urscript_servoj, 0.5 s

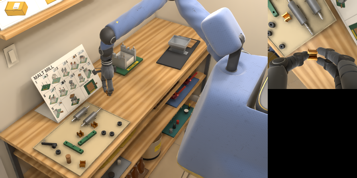R joints 114 30 -121 108 -63 17 -153, 722 -116 135, -6 6 -100, 76 -65 -8, 20, tips 0 -21 176, 15 21 178, -15 22 178. Torso joints 665. Base. Camera -146 1031 1297, 41 -67 -63, -85 -53 1
servoj([1.9817, 0.5160, -2.1149, 1.8910, -1.1052, 0.2983, -2.6667])
rq_move(222)
set_thumb([0.000, -0.021, 0.176])
set_index([0.015, 0.021, 0.178])
set_middle([-0.015, 0.022, 0.178])
set_torso([0.665])
set_base([0.000, 0.000, 0.0000])

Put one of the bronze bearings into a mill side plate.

servoj([2.0134, 0.6509, -2.1715, 1.7148, -1.1887, 0.4104, -2.6622])
rq_move(246)
set_thumb([0.000, -0.005, 0.170])
set_index([0.015, 0.008, 0.174])
set_middle([-0.015, 0.010, 0.173])
set_base([0.000, 0.000, -0.0002])
